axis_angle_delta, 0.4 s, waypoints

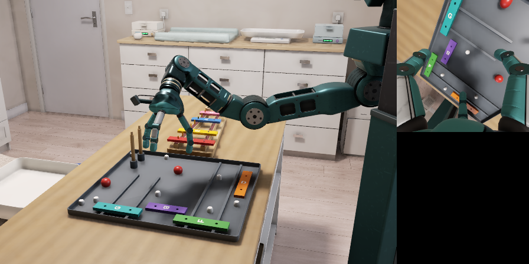R 175 605 926, -29 21 -93, 77 -53 -36, 134, tips 0 -76 152, 65 37 153, -65 38 153. Base. Camera -846 863 1366, 88 -31 -35, -34 -94 0

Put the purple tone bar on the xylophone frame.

position: 0.1 -0.1 0.1; rotation: 0.71 0.64 -0.29 0.1; gripper: 13.4; index: 0.0 0.0 0.0; middle: -0.1 0.0 0.0
base: 1.7 0.1 8.1
